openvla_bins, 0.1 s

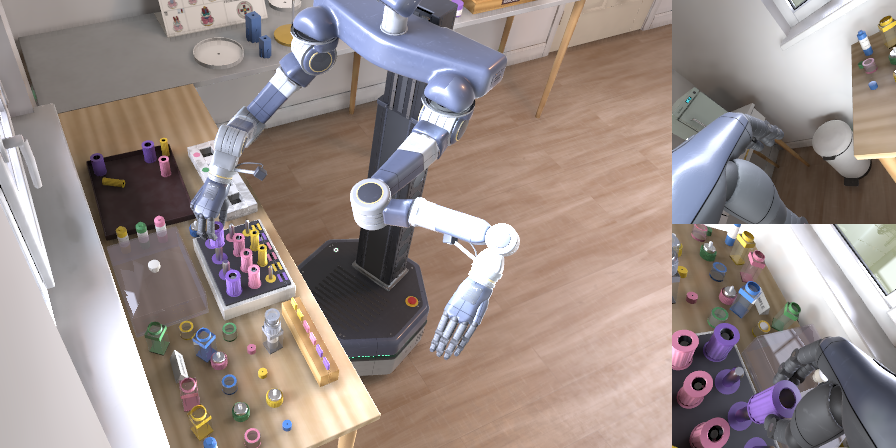R -306 14 1672, -6 67 74, -46 64 -61, 30, tips 15 24 124, 24 69 125, 6 70 125, -10 43 56, -22 42 51. L 244 238 1428, -18 77 61, 53 -44 72, 96, tips 15 12 123, 21 -106 124, 4 -106 125, -13 -107 122, -28 -104 102. Base. Camera 1442, 7 -67 -74

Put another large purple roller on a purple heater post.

128 131 132 128 128 128 42 128 128 128 128 128 128 128 128 128 128 128 128 128 128 128 128 128 128 128 128 128 255 128 128 128 128 128 128 128 128 128 128 128 128 128 128 128 128 128 128
